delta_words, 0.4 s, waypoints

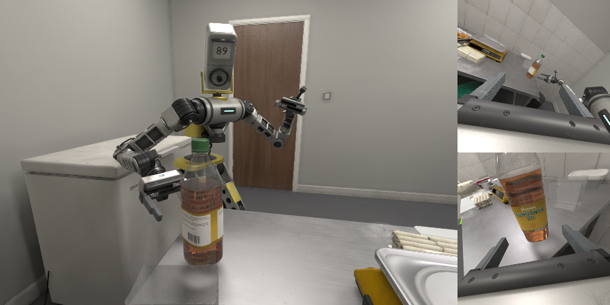R -124 260 516, 65 37 -66, -71 0 -70, 110. L 264 23 978, -38 11 -92, -89 -31 33, 110. Camera 355, 0 22 98, 100 0 0

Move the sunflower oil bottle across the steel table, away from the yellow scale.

done
